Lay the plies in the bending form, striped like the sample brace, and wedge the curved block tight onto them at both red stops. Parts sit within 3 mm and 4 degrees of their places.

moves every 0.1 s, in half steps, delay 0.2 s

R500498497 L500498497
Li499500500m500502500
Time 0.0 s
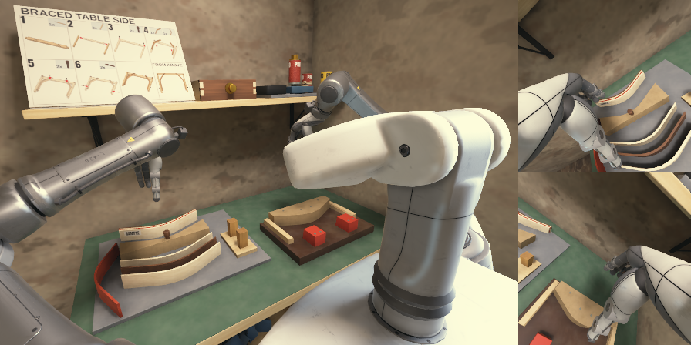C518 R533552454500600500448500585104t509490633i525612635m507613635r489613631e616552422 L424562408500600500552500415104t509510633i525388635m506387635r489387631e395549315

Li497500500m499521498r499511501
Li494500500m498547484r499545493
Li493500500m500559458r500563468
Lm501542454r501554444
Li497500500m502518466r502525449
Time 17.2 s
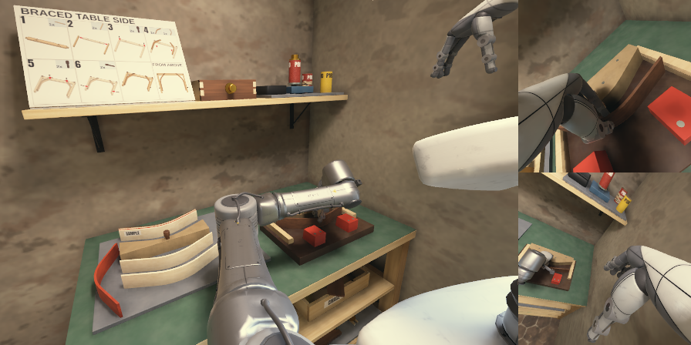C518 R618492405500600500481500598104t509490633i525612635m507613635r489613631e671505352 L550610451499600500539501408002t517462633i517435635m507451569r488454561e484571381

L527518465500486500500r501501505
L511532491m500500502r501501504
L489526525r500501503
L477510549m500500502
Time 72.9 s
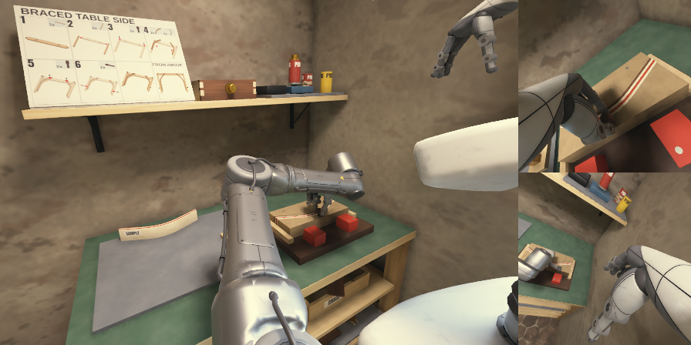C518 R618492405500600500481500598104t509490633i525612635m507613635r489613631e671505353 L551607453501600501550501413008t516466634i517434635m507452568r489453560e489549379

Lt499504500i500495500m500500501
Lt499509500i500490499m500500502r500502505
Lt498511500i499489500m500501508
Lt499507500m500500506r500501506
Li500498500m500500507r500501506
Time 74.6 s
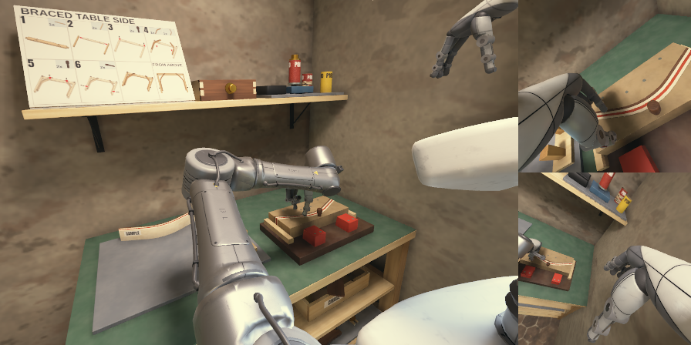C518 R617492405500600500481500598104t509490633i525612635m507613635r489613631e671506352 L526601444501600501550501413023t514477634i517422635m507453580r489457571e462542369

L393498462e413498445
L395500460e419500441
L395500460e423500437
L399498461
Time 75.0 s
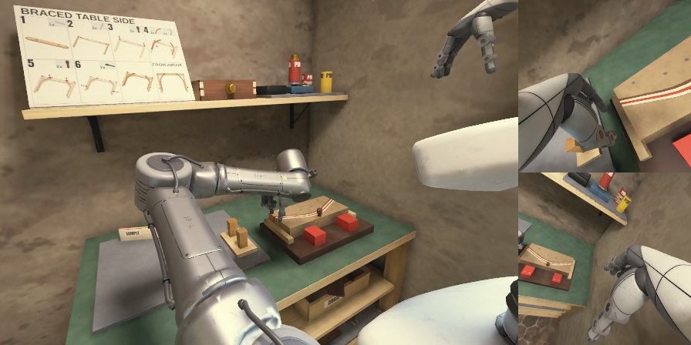C518 R617492405500600500481500598104t509490633i525612635m507613635r489613631e671506353 L502601435501600501550500413023t514477634i517422635m507453580r489457571e442542357

L405498464499500502500
L427506472
L456516484
L482518493
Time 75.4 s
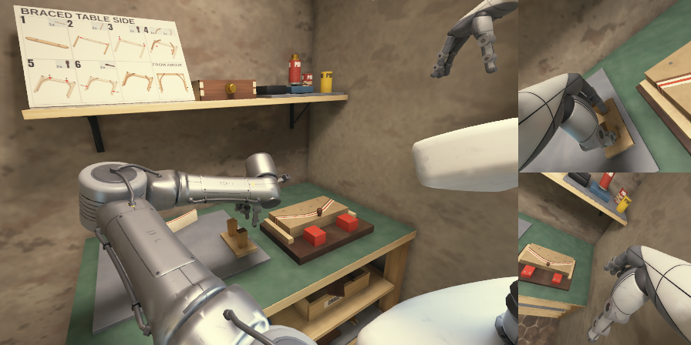C518 R617491405500600500481500598104t509490633i525612635m507613635r489613631e671506353 L482601428500600501550501413023t514477634i517422635m507453580r489457571e429543344

L495508496
hold
hold
hold
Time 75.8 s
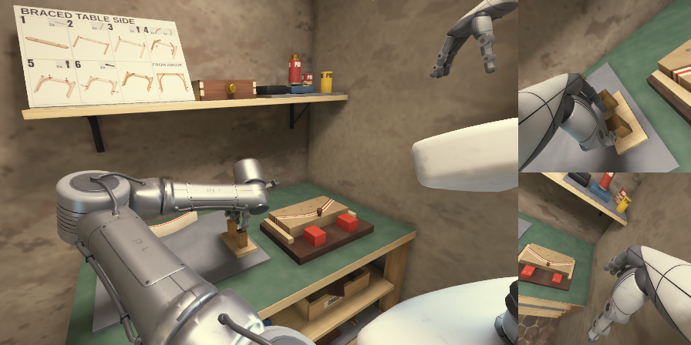C518 R617492405500600500481500598104t509490633i525612635m507613635r489613631e671506353 L480604427500600500550500413023t514477634i517422635m507453580r489457571e427544343

hold
L500500500
L502500501
hold
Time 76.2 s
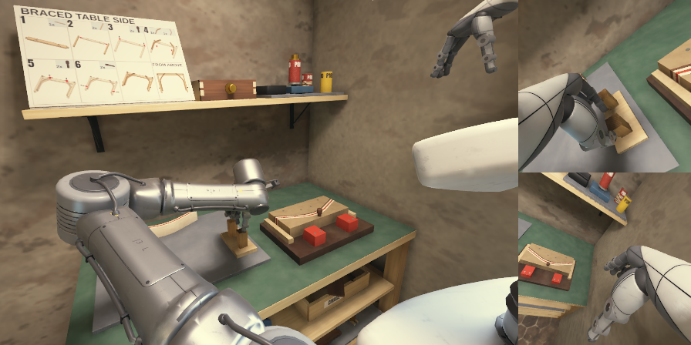C518 R617492405500600500481500598104t509490633i525612635m507613635r489613631e671506353 L480604427500600500550500413023t514477634i517422635m507453580r489457571e427544343

hold
hold
L500516497
L500532497
L500538497
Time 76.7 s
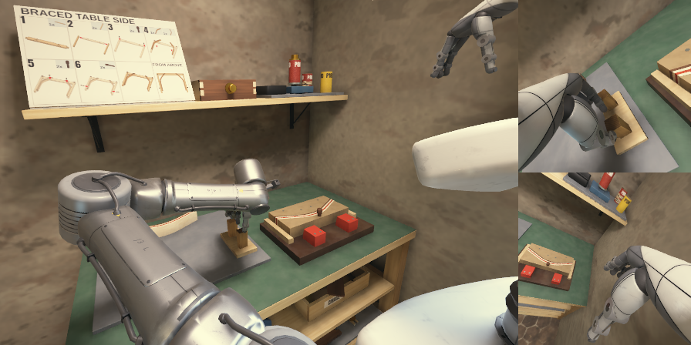C518 R617492405500600500481500598104t509490633i525612635m507613635r489613631e671506353 L480604428500600500550500413023t514477634i517422635m507453580r489457571e428545343

L500530497e502512507
hold
L500502497500500500500
L500498497
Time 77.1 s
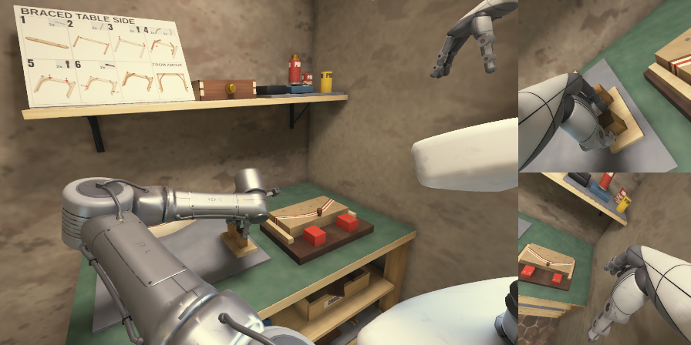C518 R617492405500600500481500598104t509490633i525612635m507613635r489613631e671506353 L480612428500600500550500413023t514477634i517422635m507453580r489457571e427547344

hold
Lt500499500
Lt501496501i500503501
hold
Lt501496500i500504500
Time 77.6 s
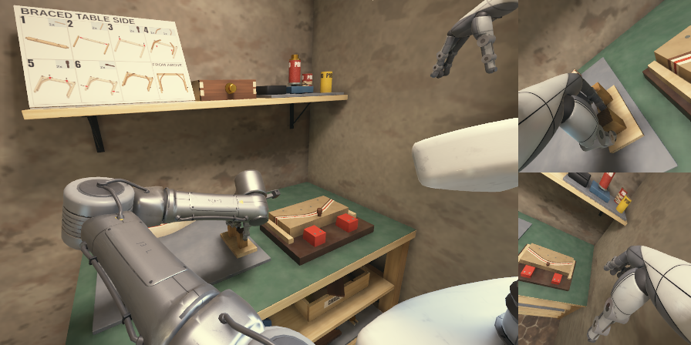C518 R617492405500600500481500598104t509490633i525612635m507613635r489613631e671506353 L480612427500600500550500413021t514475634i517423636m507453580r489457571e427547344

Lt501495500i500506500
Lt501495500i500506500
hold
Lt501496500i500506500
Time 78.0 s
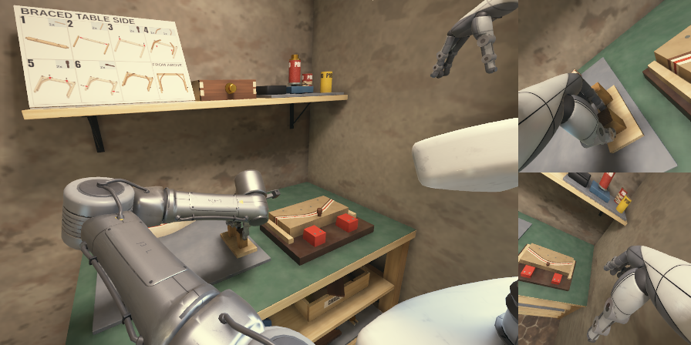C518 R617492405500600500481500598104t509490633i525612635m507613635r489613631e671506353 L480612427500600500550500413013t515470634i517429636m507453580r489457571e427547344

Lt501492498i501510497
Lt502475491i504525490m500500497r500500497
Lt505461482i507538480
Lt506457479i508540478m500500496r500500497
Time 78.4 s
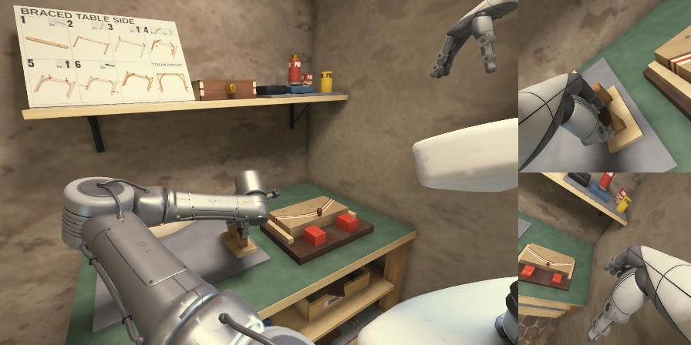C518 R617492405500600500481500598104t509490633i525612635m507613635r489613631e671506353 L480612427500600500550500413010t515469634i517432635m507453579r489457571e427547344

L500494497t505457479m500500497r500500497
L500476497t505458480m500500497r500500497
L501454498t505459480i508541478m500500497r500500497
L511428499t505459480m500500497r500499497
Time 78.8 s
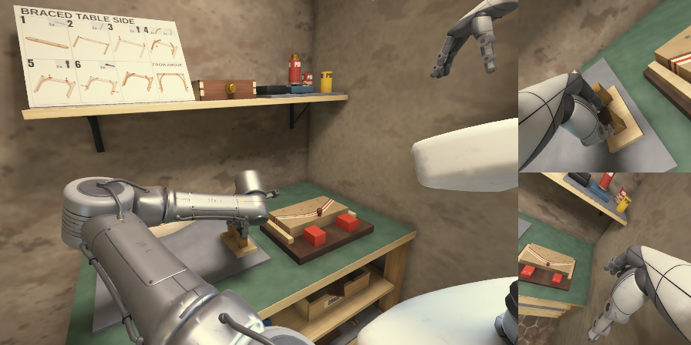C518 R617492405500600500481500598104t509490633i525612635m507613635r489613631e671506353 L480609427500600500550500413009t516467634i517432635m507453574r489457566e427547344

L527410502t505459480m500500497r500499497
L554416507502500501500t505459480m500500497r500499497e540456527
L580438511t505459480m500500497r500499497e557462544
L599466513503500503500t505459480m500499497e570474557
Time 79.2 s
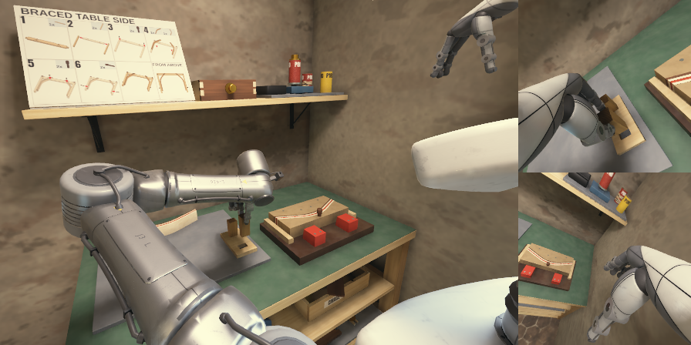C518 R617491405500600500481500598104t509490633i525612635m507613635r489613631e671506353 L488592429500600501550501413008t516467634i517432635m507453571r489455562e432539345

L605486516503500503500t505459480r500499499
L608496515503500503500t505459480r499498499
L608498515504500501500t505459480m500499499
L606498514504500501500t504459480e587496553
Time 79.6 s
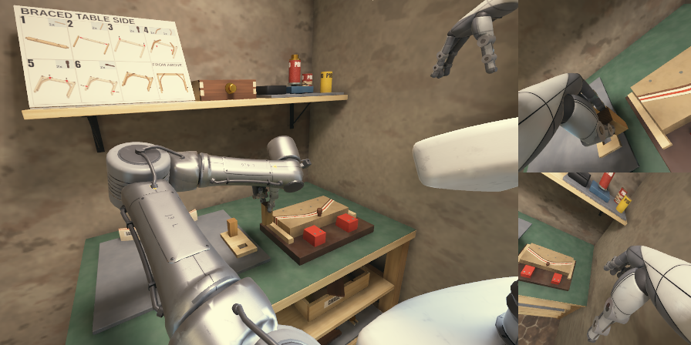C518 R618492405500600500481500598104t509490633i525612635m507613635r489613631e671506353 L511590433498600502550503413009t516467634i517432635m507452568r489454560e447535357

L605498513504500501500t504459480e589494547
L597498512504500501500t504459480
L583502510504502501500t504459480
L554510507t504459480
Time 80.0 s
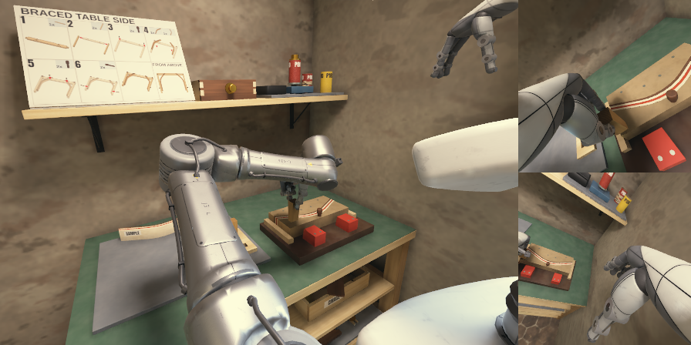C518 R618492405500600500481500598104t509490633i525612635m507613635r489613631e671506353 L530590436497600505550506414009t516467634i517432635m507451568r488453560e465534368

L527518502t504459480
L507514498t504459480
L500504497t504459480
Lt504459480
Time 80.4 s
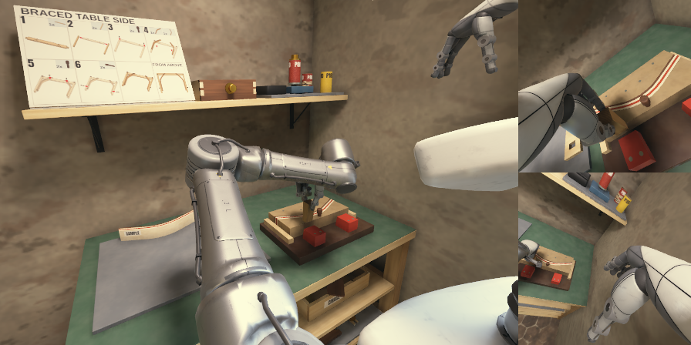C518 R617492405500600500481500598104t509490633i525612635m507613635r489613631e671505353 L538593437497600506549507413009t516467634i517432635m507451568r488453560e472536371

Lt504459480
L498500499t504459480
L496512499498498499500t504459480
L494526500497496497500t504459480
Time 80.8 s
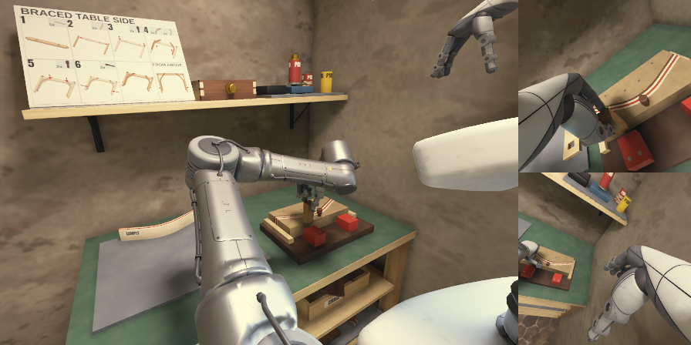C518 R618492405500600500481500598104t509490633i525612635m507613635r489613631e671506353 L538593437497600506549507413009t516467634i517432635m507451568r488453560e472536371

L494538500498496496500t504459480
L496542502t504459480i508542477e501522508
L497536500t504459480
L498526499t504459480
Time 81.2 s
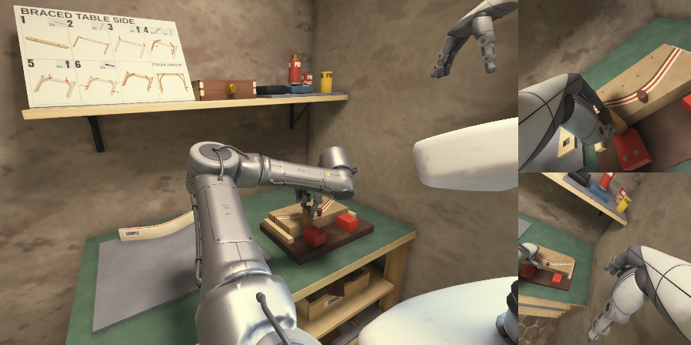C518 R617492405500600500481500598104t509490633i525612635m507613635r489613631e671505353 L538601438498600504551504414009t516467634i517432635m507451568r488453560e472540372

L498514496t504459480
Lt504459480
Lt504459480
Lt504459480
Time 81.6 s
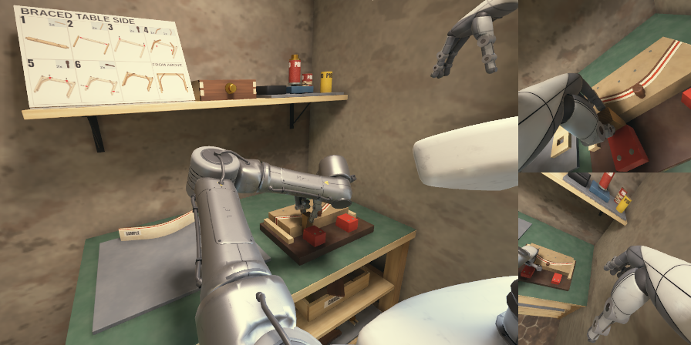C518 R618492405500600500481500598104t509490633i525612635m507613635r489613631e671505353 L538604438498600505551505414009t516467634i517431635m507451568r488453560e472542373

Lt504459480
L497500497t504459480
Lt504459480
L497502497t504459480
L497504497t504459480
Lt504459480
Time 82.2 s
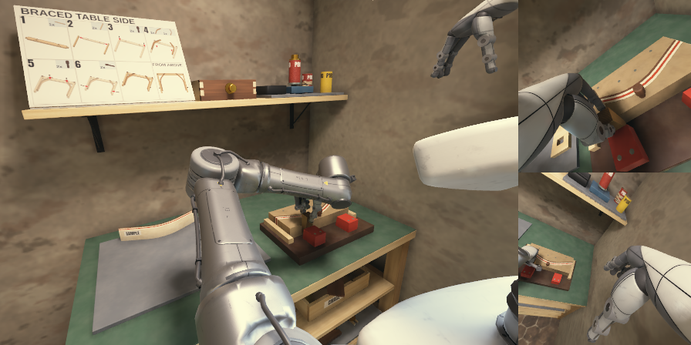C518 R618492405500600500481500598104t509490633i525612635m507613635r489613631e671505353 L537605438498600505551505414009t516467634i517432635m507451568r488453560e471542373

Lt504459480
Lt504459480
Lt504459480
Lt502468487i505533485
Lt501489497i502512497
Lt500501500i499500500
Li499499500
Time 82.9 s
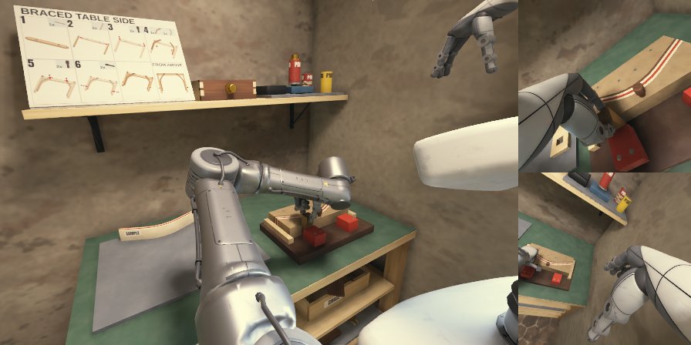C518 R618492405500600500481500598104t509490633i525612635m507613635r489613631e671505353 L537605438498600505551505414011t515468634i518431636m507451568r488453560e471542373

hold
Lt500500499i500499500
Lt500502500i500498500
Lt499506500i500493500m500501504r500502503
Lt499508500i500491499m500501506r500501505
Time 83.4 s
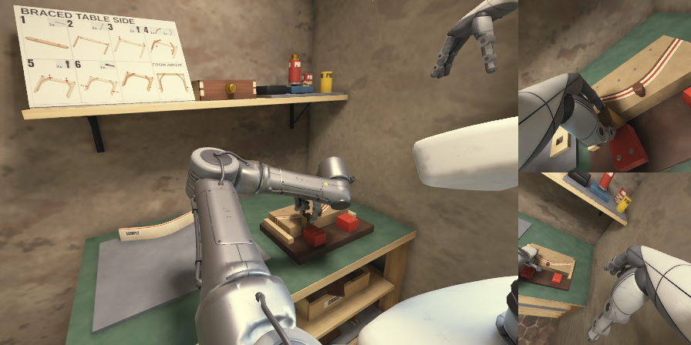C518 R618492405500600500481500598104t509490633i525612635m507613635r489613631e671505353 L537605438499600504551505414014t515471634i517429636m507451568r488453560e471543373

Lt499505500i500494500m499501506r501501506
Li500498500m499500507r501501506
Lm499500506r500501505
L498494496m500500505r500502504
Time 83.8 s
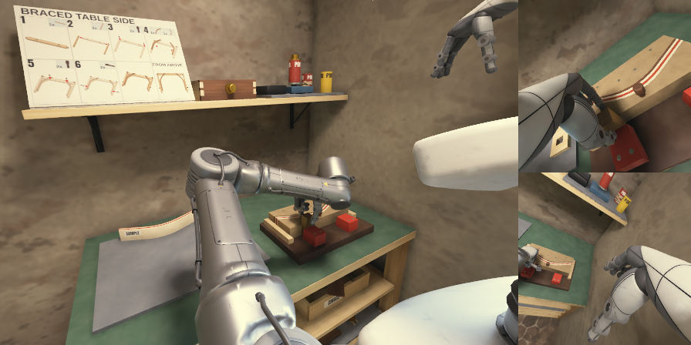C518 R618492405500600500481500598104t509490633i525612635m507613635r489613631e671505353 L537605438499600504551505414024t514477634i517421636m507453576r489455567e471542373

L498474496i499501500r500501503
L497452497
L487446500m500500501
L472458499
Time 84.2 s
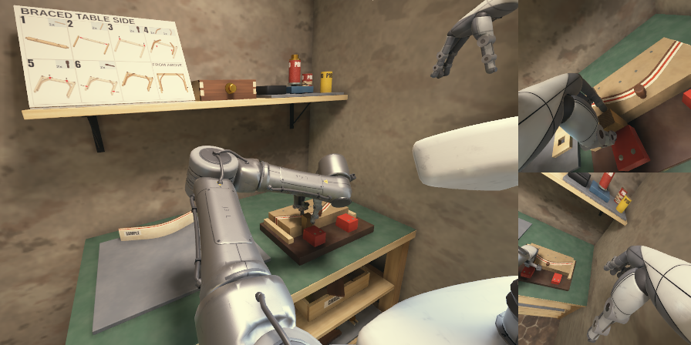C518 R618492405500600500481500598104t509490633i525612635m507613635r489613631e671505353 L537600438499600505551505414024t514477634i516421636m507453579r489456571e471540372

L439476503497502500500
L408490509e437498472
L392498510e426502466
L390498509498500499500e426506463
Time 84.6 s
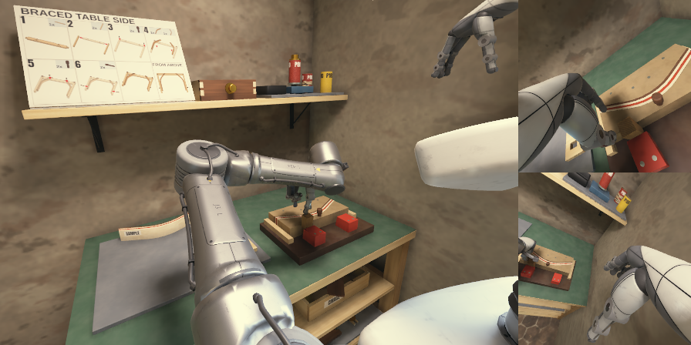C518 R618492405500600500481500598104t509490633i525612635m507613635r489613631e671505353 L523595439498600503551504414024t514477634i516422636m507453580r489456571e462538368

L391498507e432510463
L391498507498500499500e436510461
L390500509497500500500
L390500509497500500500
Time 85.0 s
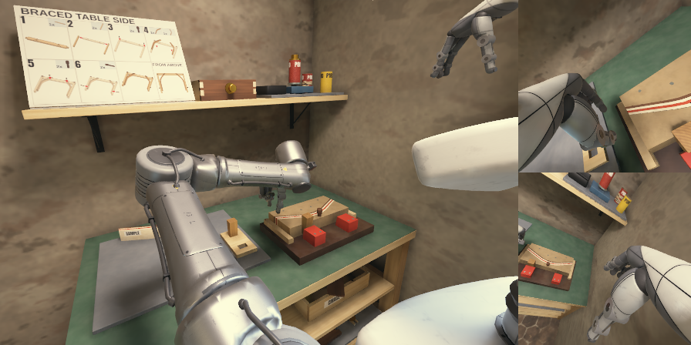C518 R618492405500600500481500598104t509490633i525612635m507613635r489613631e671506352 L503594441499600502551502414024t514477634i516422636m507453580r489456571e447539359

L392498510498502499500
L396502508498502499500
L411520506e465516473
L431540504e475520484
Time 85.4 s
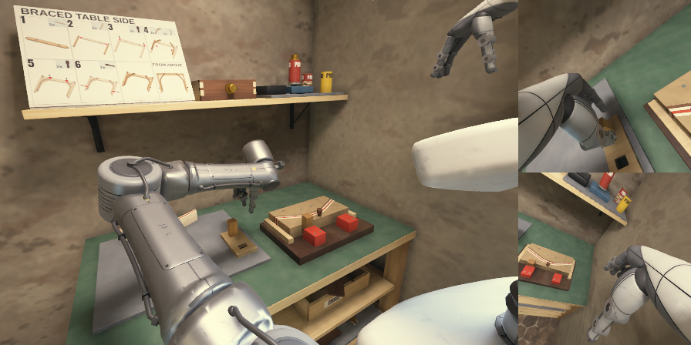C518 R617492405500600500481500598104t509490633i525612635m507613635r489613631e671506353 L478595444500600500550500413024t514477634i516422636m507453580r489456571e435542351

L461542503
L484534500
L498518499
L500506497500500500500
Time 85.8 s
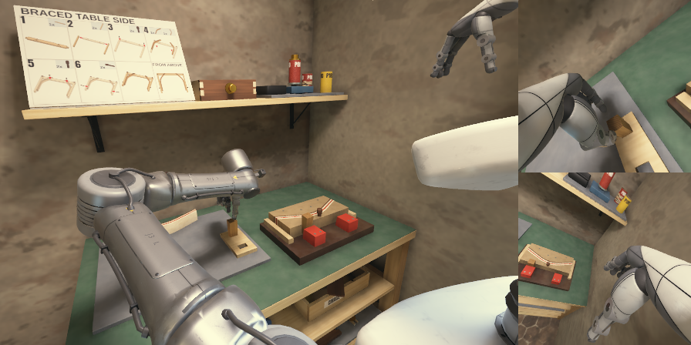C518 R617492405500600500481500598104t509490633i525612635m507613635r489613631e671505353 L470604445500600500550500413024t514477634i516422636m507453580r489456571e431545348

hold
hold
L500516497
L501532498
L500536500500498500500
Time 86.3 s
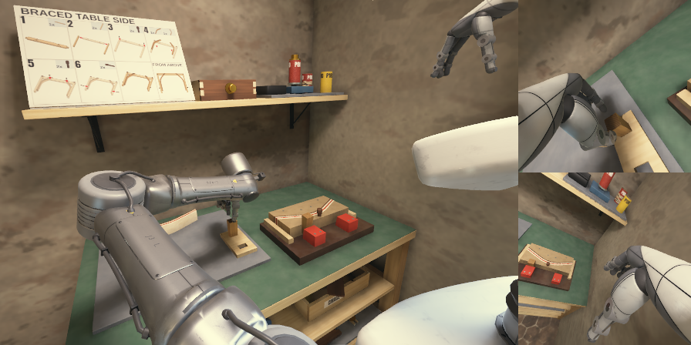C518 R617492405500600500481500598104t509490633i525612635m507613635r489613631e671505353 L470605444500600500550500413024t514477634i516422636m507453580r489456571e431547348

L498530499
L500518497
L500504497
hold
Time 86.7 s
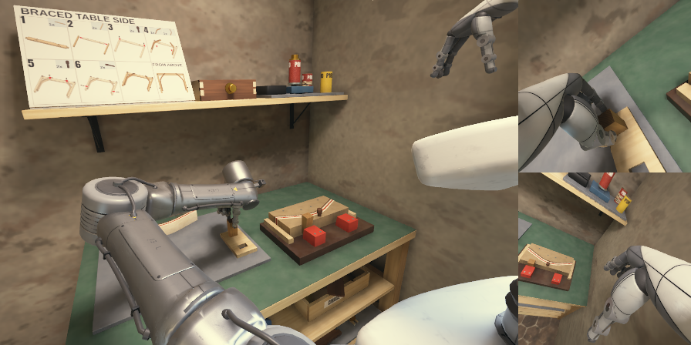C518 R617492405500600500481500598104t509490633i525612635m507613635r489613631e671505353 L470612445500600500550500414024t514477634i516422636m507453580r489456571e431550349

hold
Lt500499500i500502500
Lt501496500i500506500
hold
Lt501496500i500506500
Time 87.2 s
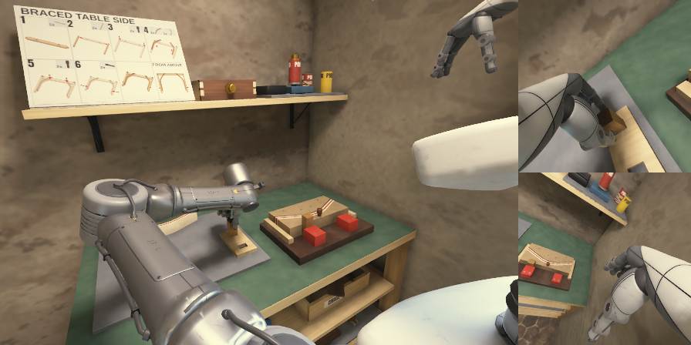C518 R617492405500600500481500598104t509490633i525612635m507613635r489613631e671505352 L470612445500600500550500414023t514477634i516422636m507453580r489456571e431550349

Lt500497500i500506500
Lt500497500i500506500
Lt500497500i500506500
Lt501496500i500502499
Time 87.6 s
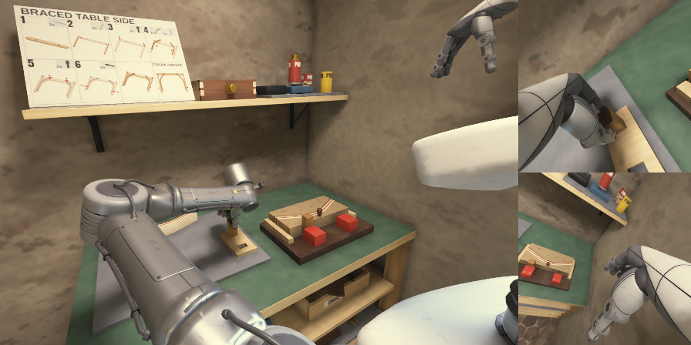C518 R617492405500600500481500598104t509490633i525612635m507613635r489613631e671505352 L470612445500600500550500414015t515472634i516430636m507453580r489456571e431550349

Lt501485496i503516494m500500499r500500499
Lt503469489i506531486m500500496r500500497
L500494497t505458480i508541477
L500474497t505459481i508540478r500500497
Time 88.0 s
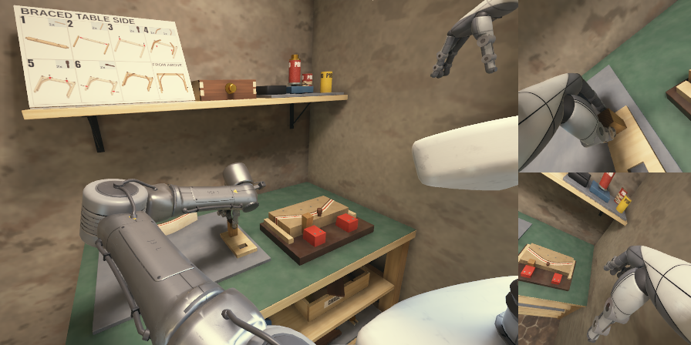C518 R617492405500600500481500598104t509490633i525612635m507613635r489613631e671505353 L470612445500600500550500414011t515470634i517433635m507453579r489456570e431550349

L501448498t505459481i508541478m500500497r500500497
L504418498t505460481m500500497r500500497e511460496
L511398499t505460481i508542477m500500497r500500497e520448498
L537396503t504461481m500500497r500499497e532450512
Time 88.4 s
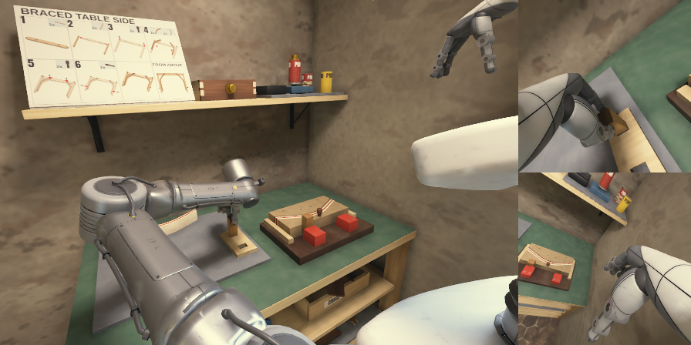C518 R617492405500600500481500598104t509490633i525612635m507613635r489613631e671506352 L471605445500600500550500414009t516468634i517433635m507453575r489456566e432545348

L566414506t504461481m500500497r500499497e546462529
L590446508502500501500t504461482m500500497r500499497e557472541
L606472511503500503500t504461482m500500497e565482547
L614488511t504461482m500499497r500499498e571490552
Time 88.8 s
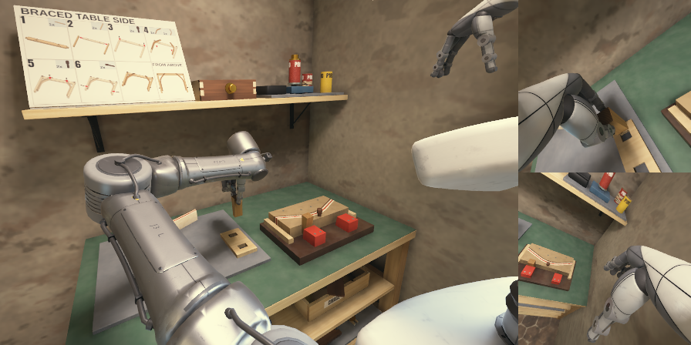C518 R617492405500600500481500598104t509490633i525612635m507613635r489613631e671506353 L483585446500600500550500414009t516468633i517432635m507452571r489455562e440536352

L616496509t504461481e577494552
L613500509502500501500t504461481r500498499e581498550
L613498509504500501500t504461481e583502547
L614496511t504461482e589500544
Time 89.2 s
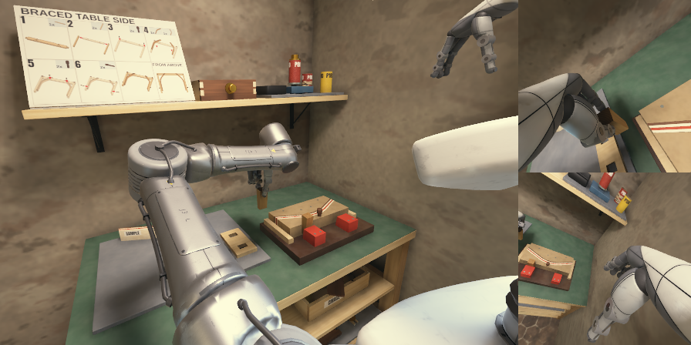C518 R618492405500600500481500598104t509490633i525612635m507613635r489613631e671506353 L504584449499600501550501414010t516468633i517432635m507452568r489454560e455534363

L612500511503502500500t504461482e594500541
L612498511t504461482
L613498509503500500500t504461481
L613498509504500501500t504461481
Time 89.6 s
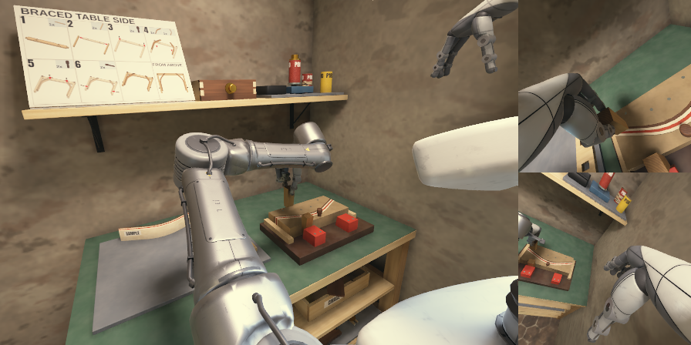C518 R618492405500600500481500598104t509490633i525612635m507613635r489613631e671506352 L531584452498600503550503413010t516468633i517432635m507451568r489453560e474534371

L613498509t504461482e612508519
L612498511t504461482e617510513
L610500510504500501500t504461482e618516509
L596518508t504461481e607526507
